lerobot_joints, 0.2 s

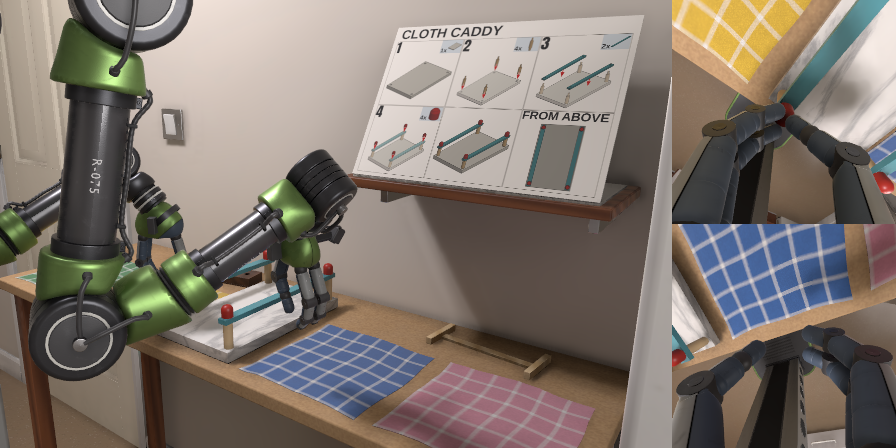R joints 29 -19 140 52 -115 102, 326 -249 147, 12 6 -99, -28 -95 -9, 34, tips 0 -26 146, 12 25 147, -12 25 147. L joints -12 -19 136 28 -87 139, 350 111 118, 1 0 -100, 52 -86 0, 1, tips 0 10 146, 12 -8 147, -12 -9 147. Torso joints 664. Base. Camera -332 -792 501, 79 56 -24, 58 -81 1
{"right_j1.pos": 28.5, "right_j2.pos": -18.8, "right_j3.pos": 139.5, "right_j4.pos": 51.5, "right_j5.pos": -115.0, "right_j6.pos": 101.7, "right_grip.pos": 27, "right_thumb_x.pos": 0.0, "right_thumb_y.pos": -26.2, "right_thumb_z.pos": 145.6, "right_index_x.pos": 11.5, "right_index_y.pos": 25.2, "right_index_z.pos": 146.7, "right_middle_x.pos": -11.5, "right_middle_y.pos": 25.2, "right_middle_z.pos": 146.7, "left_j1.pos": -11.9, "left_j2.pos": -18.8, "left_j3.pos": 135.7, "left_j4.pos": 27.9, "left_j5.pos": -87.0, "left_j6.pos": 139.0, "left_grip.pos": 1, "left_thumb_x.pos": 0.0, "left_thumb_y.pos": 10.1, "left_thumb_z.pos": 145.6, "left_index_x.pos": 11.5, "left_index_y.pos": -7.7, "left_index_z.pos": 146.7, "left_middle_x.pos": -11.5, "left_middle_y.pos": -8.5, "left_middle_z.pos": 147.3, "t1.pos": 664.4, "forward.pos": 0.0, "left.pos": 0.0, "turn_left.pos": 0.0}

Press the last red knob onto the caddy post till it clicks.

{"right_j1.pos": 28.5, "right_j2.pos": -18.7, "right_j3.pos": 139.6, "right_j4.pos": 51.6, "right_j5.pos": -115.1, "right_j6.pos": 101.9, "right_grip.pos": 27, "right_thumb_x.pos": 0.0, "right_thumb_y.pos": -26.3, "right_thumb_z.pos": 145.7, "right_index_x.pos": 11.5, "right_index_y.pos": 25.1, "right_index_z.pos": 146.7, "right_middle_x.pos": -11.5, "right_middle_y.pos": 25.1, "right_middle_z.pos": 146.8, "left_j1.pos": -11.9, "left_j2.pos": -18.5, "left_j3.pos": 136.0, "left_j4.pos": 27.8, "left_j5.pos": -87.9, "left_j6.pos": 139.2, "left_grip.pos": 0, "left_thumb_x.pos": 0.0, "left_thumb_y.pos": 8.4, "left_thumb_z.pos": 143.3, "left_index_x.pos": 11.5, "left_index_y.pos": -7.1, "left_index_z.pos": 145.8, "left_middle_x.pos": -11.5, "left_middle_y.pos": -3.5, "left_middle_z.pos": 145.3, "t1.pos": 664.0, "forward.pos": 0.0, "left.pos": 0.0, "turn_left.pos": 0.0}
